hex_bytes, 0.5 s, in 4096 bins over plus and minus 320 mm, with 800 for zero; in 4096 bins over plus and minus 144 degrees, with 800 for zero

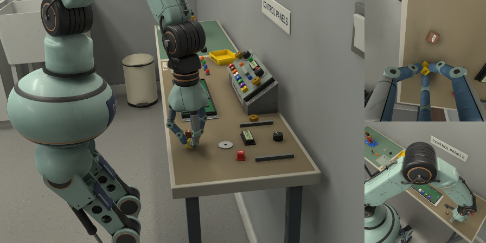R -15 515 970, 0 100 0, 98 0 -22, 15, tips 0 -15 146, 14 8 145, -14 8 146. Base. Camera 542, -3 43 90, 100 7 0

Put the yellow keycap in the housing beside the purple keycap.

8018007A7800800800FF98008008007FA8017FF800800800800800800
